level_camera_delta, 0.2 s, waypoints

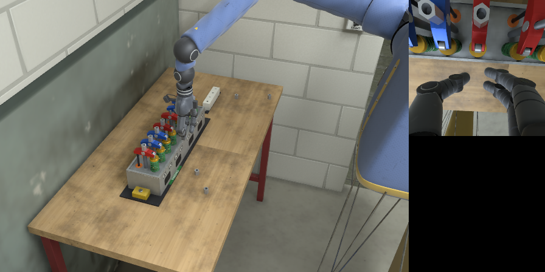R -70 997 1376, 0 100 1, 32 -1 95, 27, tips 0 -26 177, 15 24 178, -15 24 178. Base. Camera 1162, 0 60 80, 100 0 0

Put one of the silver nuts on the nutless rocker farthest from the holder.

R522536467499499500499t500500500i500500500m500500500 B500500500
